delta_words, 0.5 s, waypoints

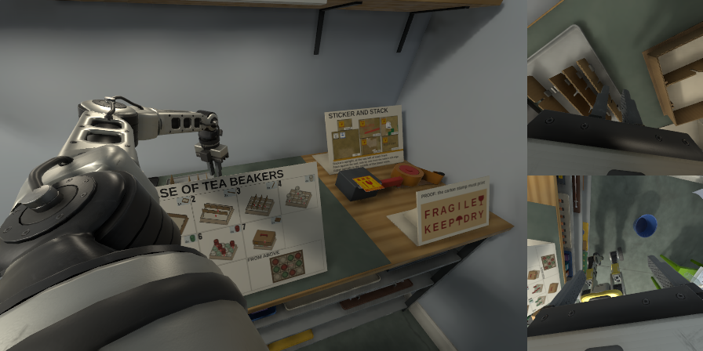R 365 125 -38, 0 100 0, 61 0 -79, 110. L -186 433 603, 0 100 0, 91 0 -41, 22. Base. Head 52 36. Camera 523, 0 59 80, 100 0 0

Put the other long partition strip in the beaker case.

R right 0 L left 148 down 1 near 10 ccw 34 B500500500
